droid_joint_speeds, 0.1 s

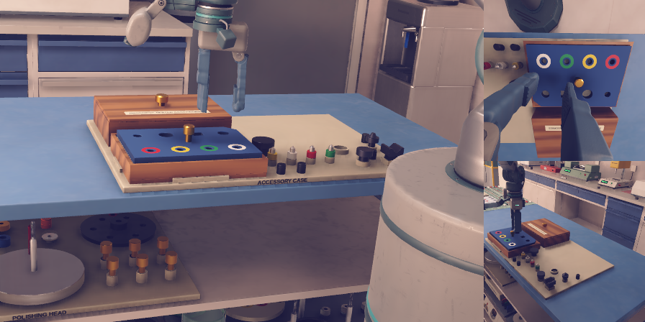R joints -55 34 105 1 41 47, 342 445 123, 0 1 -100, -12 99 1, 45. Torso joints 236. Base. Camera -906 343 455, 94 2 -33, 5 -100 8

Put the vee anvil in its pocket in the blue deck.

[0.33, -0.23, 0.42, -0.02, -0.17, -0.49, 0.50, 0.000, 0.000, 0.000, 0.00]
